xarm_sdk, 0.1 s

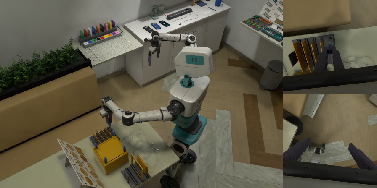R 501 -259 392, 0 0 -100, 0 -100 0, 128. L 550 355 127, 0 0 -100, -36 -93 -1, 15. Base. Camera -399 1376 1906, 37 -59 -72, -84 -55 2
right.set_servo_cartesian([500.9, -259.0, 392.0, -180.0, 0.0, 0.0])
right.set_gripper_position(850)
left.set_servo_cartesian([549.9, 354.7, 126.8, -179.7, -0.2, -21.2])
left.set_gripper_position(100)
base.move(0.0, 0.0, 0.0)

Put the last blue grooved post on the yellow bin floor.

right.set_servo_cartesian([500.6, -258.6, 392.3, -180.0, 0.0, 0.0])
left.set_servo_cartesian([515.1, 383.4, 171.1, -179.9, 0.1, -21.2])
left.set_gripper_position(1)
